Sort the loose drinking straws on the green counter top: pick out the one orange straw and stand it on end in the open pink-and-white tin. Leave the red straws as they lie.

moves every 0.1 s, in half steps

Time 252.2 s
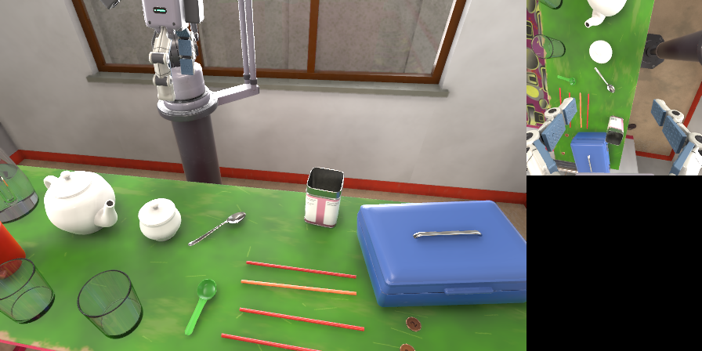C541 R463561373492599493508508599106

R500500500500500500460
R507504490497500500460
R517512469493500502460
R529524448487500502460
R537536429480502498461
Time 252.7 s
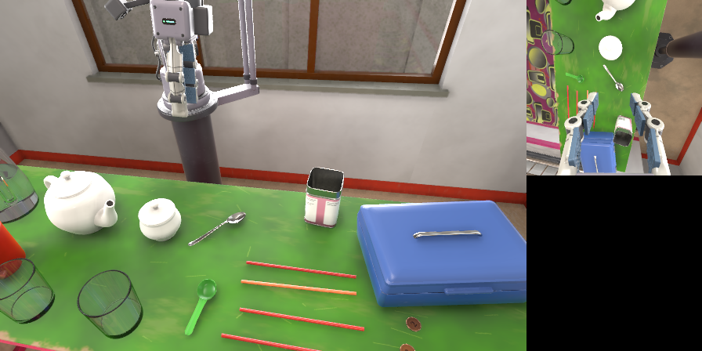C541 R467565364491599486508515599038

R544546421476502494500
R543552420475500488500
R541560421476498481500
R540566426479498476500
R536568433484498470500
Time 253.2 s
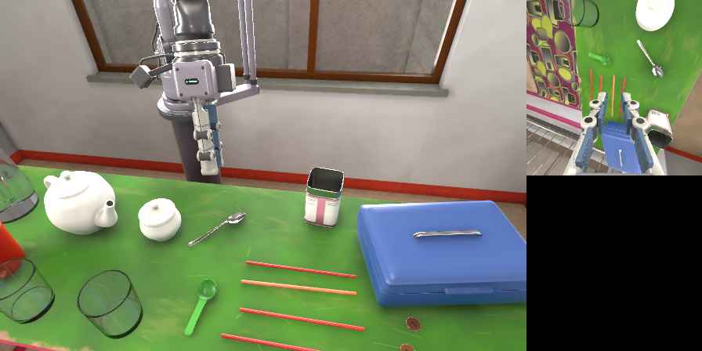C541 R479581343506594466512533594021

R534568439490496464500
R531568447495496463500
R529566453501494463500
R526564459508494464500
R522560466512494465500
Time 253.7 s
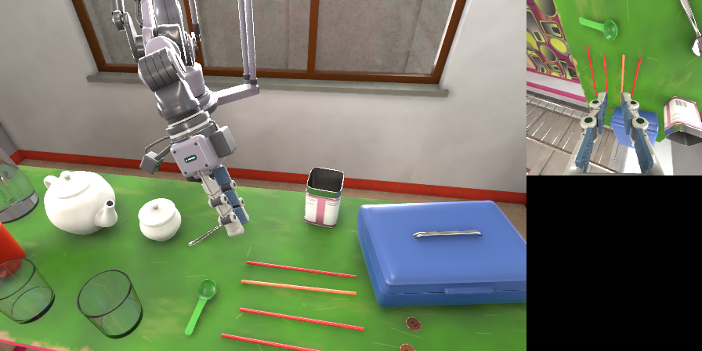C541 R487600330538587467518527594021

R520556475518492468500
R519552479521492471500
R519554482524492476500
R518556484526490480500
R516552488521492486500
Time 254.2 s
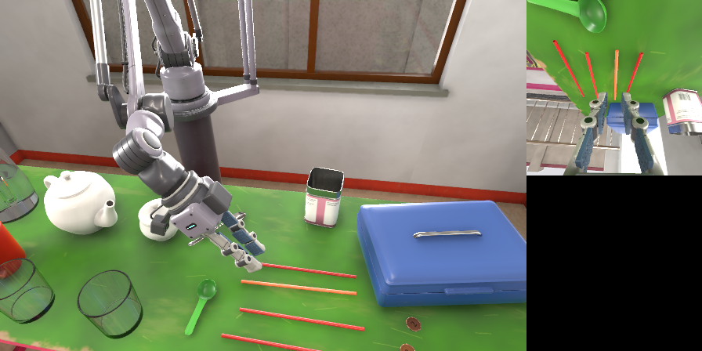C541 R492615325560579489515503599021

R512544492511498494500
R508528497504500498500
hold
R500502500
R500500500
hold
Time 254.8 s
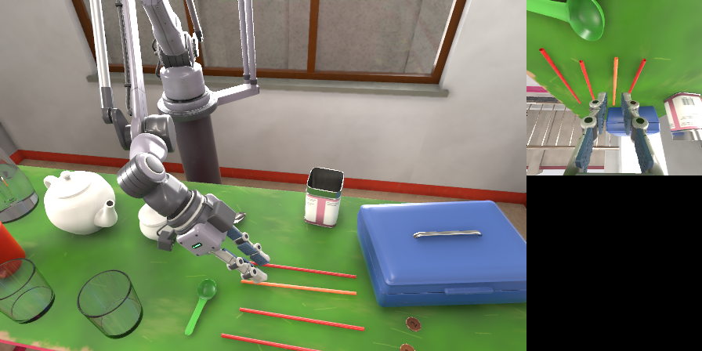C541 R493620324561579491514500599021

R506506500
R517518499
R520532499
R518542500
R513538501
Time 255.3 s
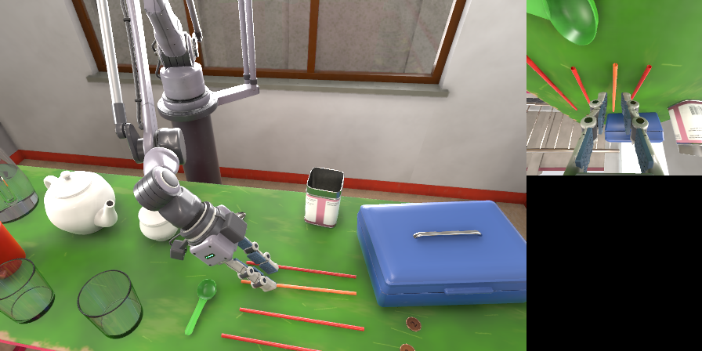C541 R497628324561579491514500599021

R506528500
R501516499
hold
R500504500
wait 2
R500502500
R500500500501502501485
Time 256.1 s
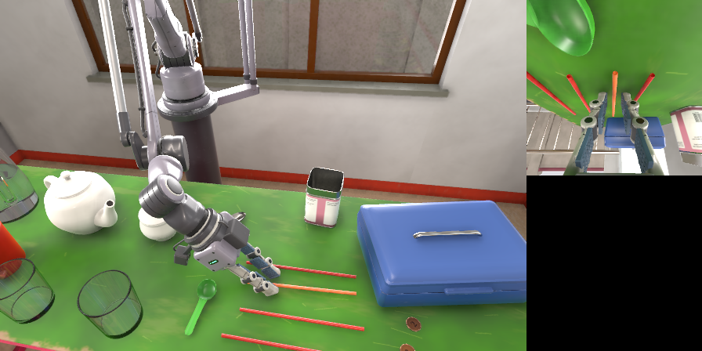C541 R498630324561579491514500599021

hold
R500500500500500500500
hold
hold
R500484500
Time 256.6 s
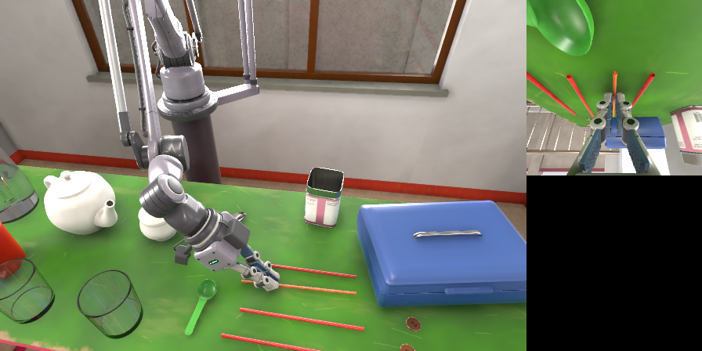C541 R498630324561579491515500599003

R500462500
R500438500
R500422500
R500422500
R500430500
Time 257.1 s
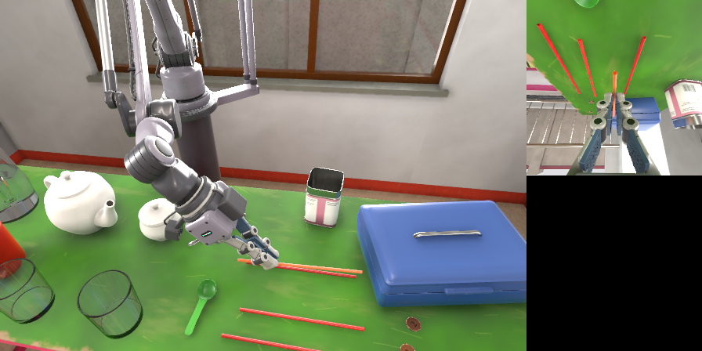C541 R497612324561579491515500599003

R500452500
hold
hold
R500500500
hold
R501496501
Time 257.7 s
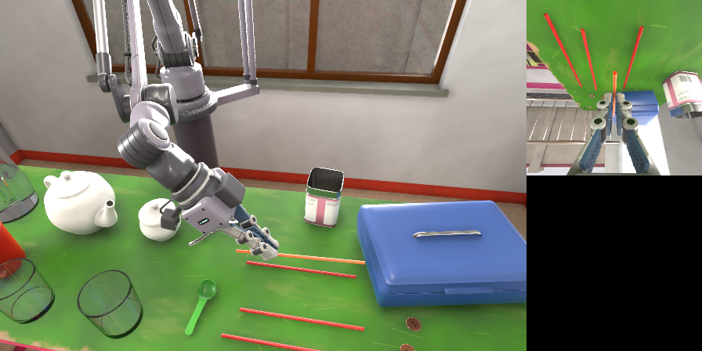C541 R497607324561579491515500599003

R503476503
R506452508497498500500
R511428515489492501500
R517416520480488504500
R520424523475484504500
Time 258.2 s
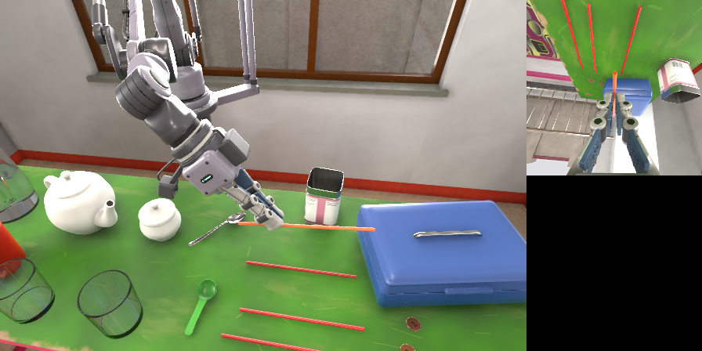C541 R500591328560579487508510599003

R518438522470480503500
R515448519469480504500
R515454519469480507500
R517458520469480507500
R517460520471480509500
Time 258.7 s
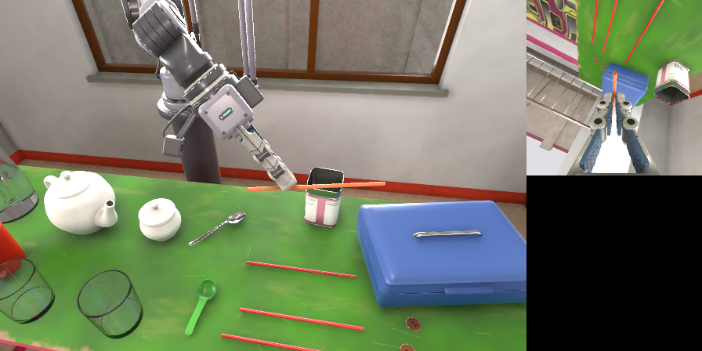C541 R505577333559577476488537592003

R515462522469482510500
R517464523471480511500
R517468523471480511500
R518470522471482514500
R518470525472482516500
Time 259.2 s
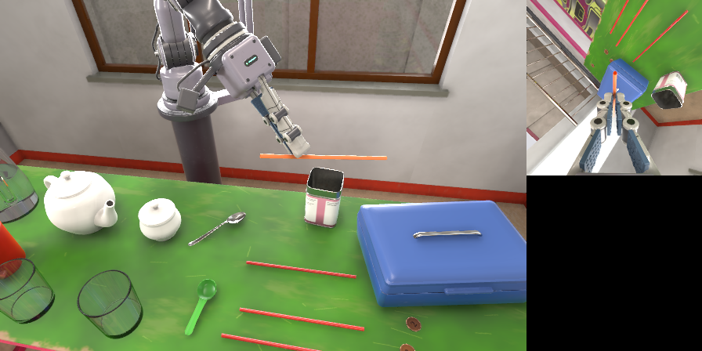C541 R509568339554577465466558575003

R518472525472482516500
R518474525472482516500
R518476525474482517500
R518478525474480520500
R518482525474480520500
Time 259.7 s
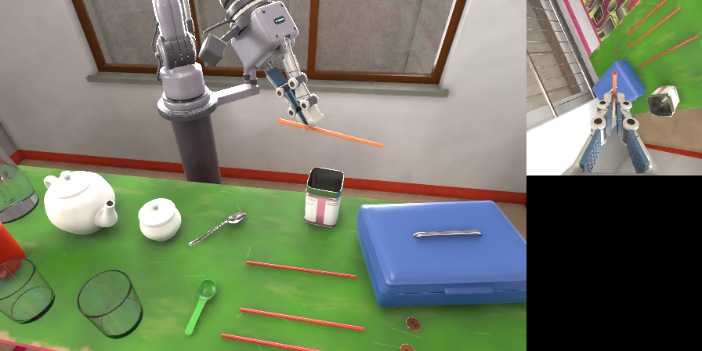C541 R515561346548575455444566551003

R518484525477482520500
R518486525477482520500
R517488523477482522500
R517490523477484522500
R517492523479484524500
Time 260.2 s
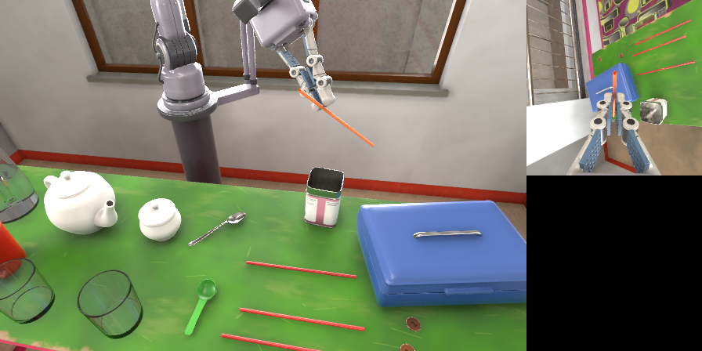C541 R519557353541574446424560526003

R517496523480482525500
R517498520482482526500
R515500522482482526500
R515504522482484526500
R514506521483484528500
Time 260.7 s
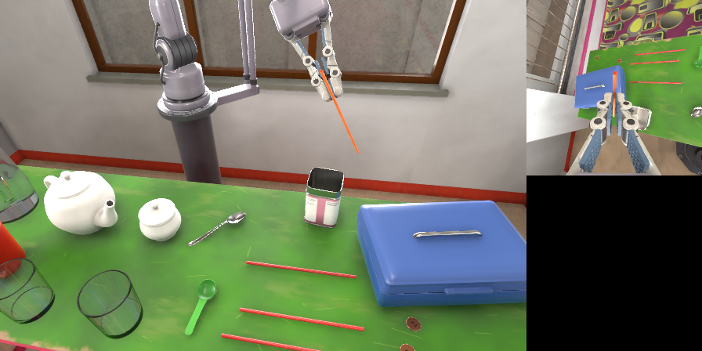C541 R524557359531573439409541503003

R514508518484484529500
R514512518486482530500
R514514518486482530500
R511516518486484530500
R509520517489486530500
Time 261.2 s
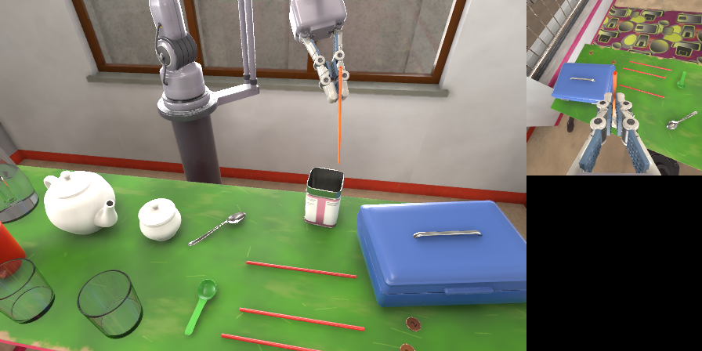C541 R527561364520571433402513484003

R508520512490486529500
R506518508494488522500
R503514506497492516500
R503506503
hold
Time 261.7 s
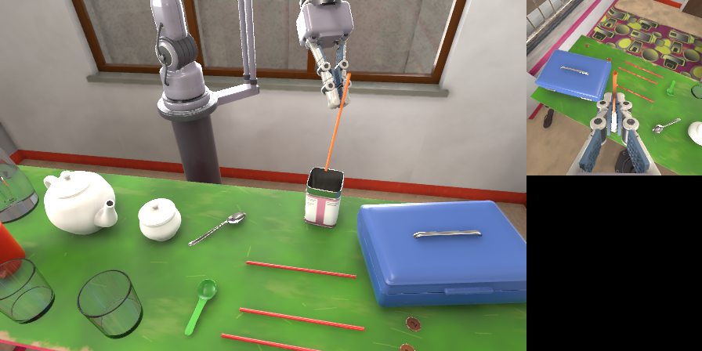C541 R529564365514571431403497476003

R500500500500500500500
hold
R500506500
R501522499
R504542498
R504562496
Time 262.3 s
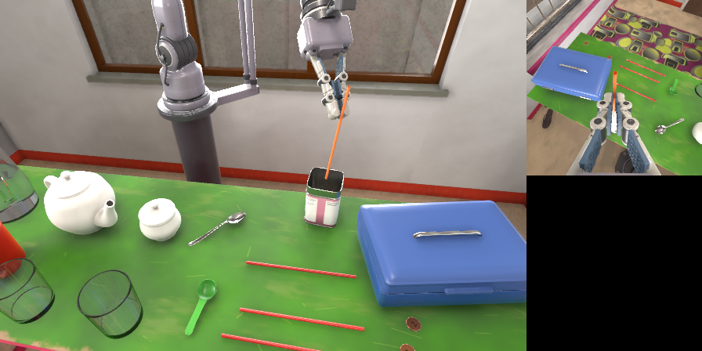C541 R529571365514571431403497476003

R505572494501500499500
R507576493
R507574493
R505568491
R505558491
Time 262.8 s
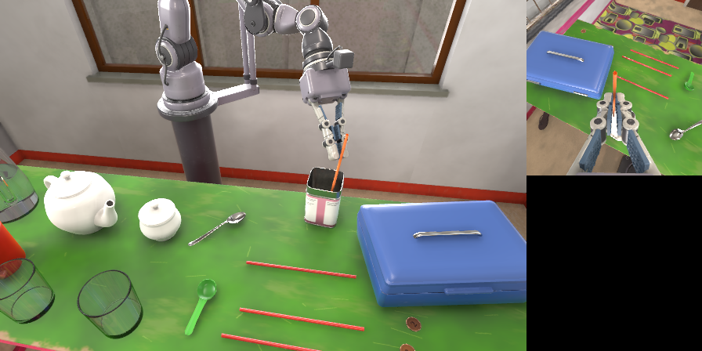C541 R531591363515571431403498476003

R504542493
R501528496
R501514499
hold
hold
